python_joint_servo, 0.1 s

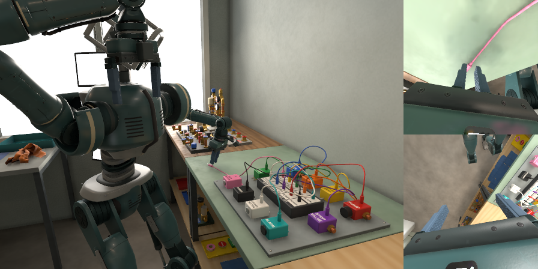R joints 156 45 -109 108 -39 104 -118, 300 -189 452, 0 0 -100, 0 100 0, 110. L joints -66 49 49 133 68 -100 -171, 121 436 38, -27 -3 -96, -1 -100 4, 19. Torso joints 386. Base. Camera 750 -601 519, -54 80 -27, 83 55 -3
right.servo_j([2.714, 0.789, -1.908, 1.883, -0.675, 1.824, -2.067])
right.gripper.move(0.110)
left.servo_j([-1.159, 0.861, 0.862, 2.329, 1.190, -1.752, -2.992])
left.gripper.move(0.019)
torso.move(0.386)
base.move(0.000, 0.000, 0.000)

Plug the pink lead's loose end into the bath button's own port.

left.servo_j([-1.143, 0.875, 0.841, 2.326, 1.182, -1.780, -2.987])
